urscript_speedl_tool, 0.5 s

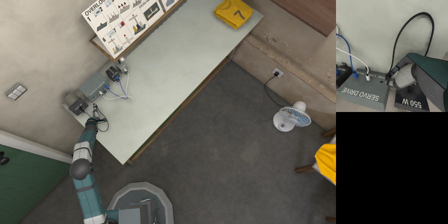R -501 1522 529, -16 8 98, -10 99 -10, 2, tips 14 35 125, 16 59 126, 7 45 63. Base. Camera 1583, -2 95 31, 100 2 0

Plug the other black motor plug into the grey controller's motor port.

speedl(in_tool([0.022, 0.016, 0.046, 0.03, 0.02, 0.00]), a=5)
rq_move(255)
set_thumb([0.000, 0.000, 0.000])
set_index([0.000, 0.000, 0.000])
set_middle([0.000, 0.000, 0.000])
set_base([0.000, 0.000, 0.000])
